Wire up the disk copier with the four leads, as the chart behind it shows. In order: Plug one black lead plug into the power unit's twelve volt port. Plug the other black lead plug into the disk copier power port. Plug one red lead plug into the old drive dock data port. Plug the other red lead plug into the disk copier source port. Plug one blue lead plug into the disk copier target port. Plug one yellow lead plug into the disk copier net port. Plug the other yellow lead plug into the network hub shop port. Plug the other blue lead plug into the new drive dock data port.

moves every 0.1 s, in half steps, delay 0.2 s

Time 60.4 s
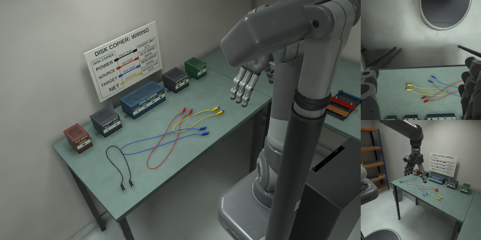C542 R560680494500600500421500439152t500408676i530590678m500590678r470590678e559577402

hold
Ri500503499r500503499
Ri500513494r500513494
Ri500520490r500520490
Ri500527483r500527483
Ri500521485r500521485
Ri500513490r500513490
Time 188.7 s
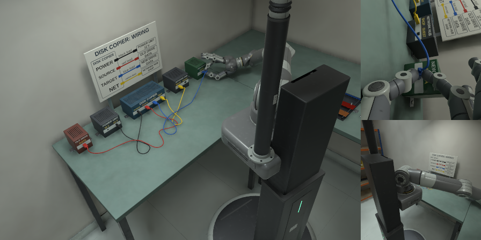C542 R519753644402518494481406529004t500484676i530595676m500511678r470595676e600686566

R497504501507496492500t500506498m500491496
R497506501508494488500t500507497m500489495
R497508501510494489500t500508497m500487495
R496506501512494489500t500509496m500486494
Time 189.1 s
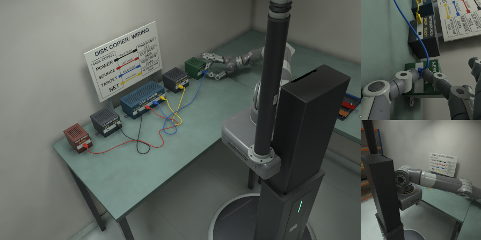C542 R519754644403523493476406525004t500484676i530595676m500511678r470595676e599684567

R496506501508496490500t500511495m500484493
R493506502503498491500t500512495i500499500m500483492
R492506504501498492500
R492506504498498493500
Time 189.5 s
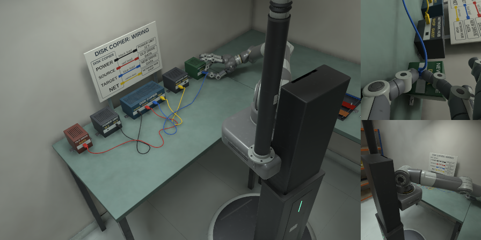C542 R519755644405530491469407518004t500484676i530595676m500511677r470595676e598681567

R490506505
R488504504
R489504502501500498500m500484494
hold
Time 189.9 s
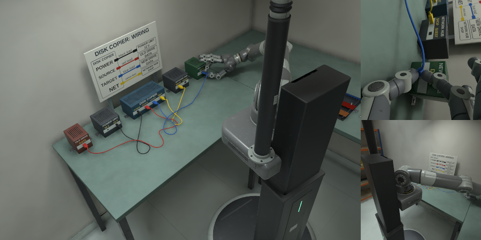C542 R519756644406533490465408518004t500483676i530594676m500510676r470595676e596681568

hold
R487502502t500516493i500501500m500482493
R484502503501498498500t500518491m500478490
R484504505t500519491m500477490
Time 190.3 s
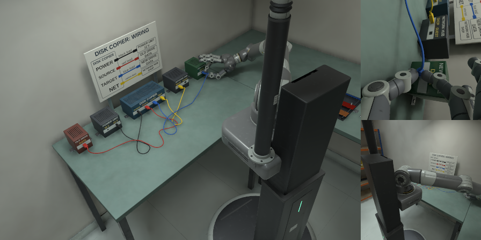C542 R519756644407534490465408518004t500483676i530594676m500510676r470595676e596680568

R483504507i500499500
R481504506499500497500t500518492m500475488
R480506508
R478506507
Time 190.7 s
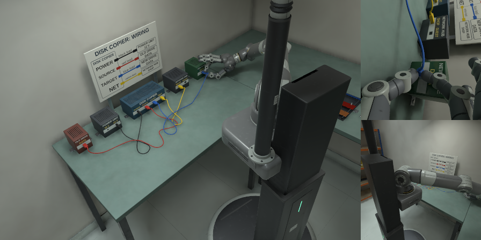C542 R518755645407535489464408518004t500483675i530594676m500510676r470595676e595681568

R477506507
hold
R484506505
hold
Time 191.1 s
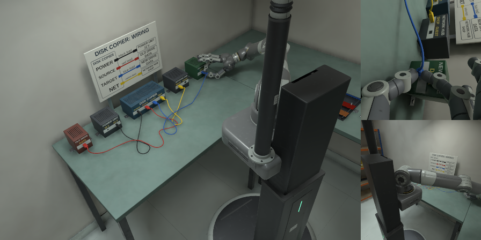C542 R517755645407535489463409518004t500483676i530594676m500510676r470595676e594681568

hold
R493500502500500500500t500509496m500487495
R499496497t500501500m500499500
R499496497500500500500t500499500m500501500
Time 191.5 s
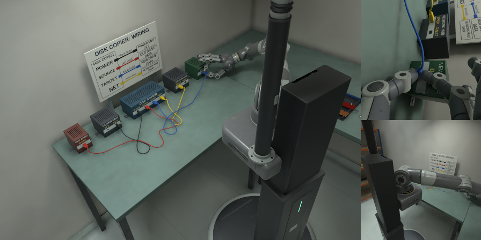C542 R518755645407535489464409518004t500482676i530594676m500510676r470595676e594681568

R500496500t500498500m500503500
R504496501t500497499m500504500
R509494505m500504500
R521488511t500498499
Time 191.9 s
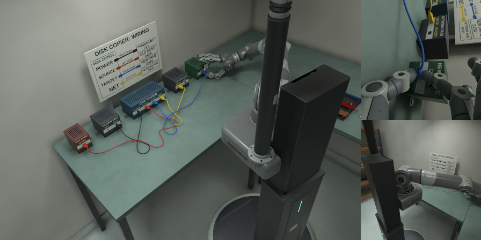C542 R518755645407535489464408518010t500478676i530594676m500512676r470595676e595680568

R532482513t500497500i500506497m500505501r500505497
R541460491t500489500i500516491m500514501r500517491
R550438464t500491500i500517491m500514501r500520488
R560420448i500516490m500511501r500519488
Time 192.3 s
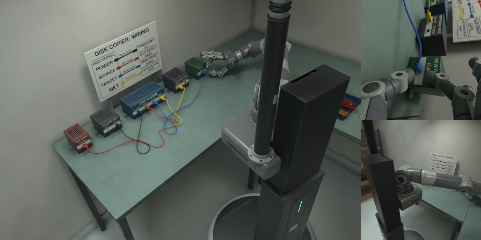C542 R524750646407535489464409518022t500474676i530601673m500519677r470601673e599677568

R564414441t500497500i500513491r500514490
R567410440i500512491r500509493
R570408437r500504496
R555428451i500504496
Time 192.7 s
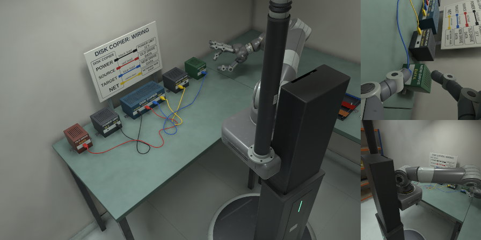C542 R538732634407535491464408518039t500468676i530620661m500530678r470622660e615654559

R525466477r500503497
Ri500501499
hold
Rr500505496
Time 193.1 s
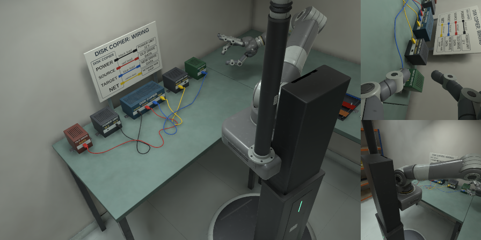C542 R545723628407535490464409518039t500467676i530624657m500530678r470621660e621644552

hold
Rr500502498
hold
hold
